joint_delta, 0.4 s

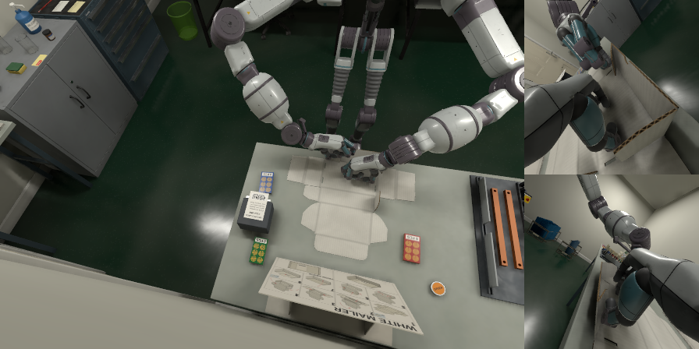R joints 115 43 -131 99 24 30 42, 635 -34 52, 8 53 -84, 1 84 53, 26, tips 24 27 132, 25 91 135, 9 54 93. L joints 82 40 -78 96 83 -47 -48, 707 39 1, 24 -1 -97, 1 100 -1, 22, tips 23 -29 131, 25 -88 132, 8 -54 91. Torso joints 483. Base. Camera 1284 -102 1094, -43 -21 -88, -24 96 -12

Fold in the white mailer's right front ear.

R514534514466392546608501t500499501i500500500m500500500 L494499496493497505490503t501502502i500499503m500500500 T499 B500500500
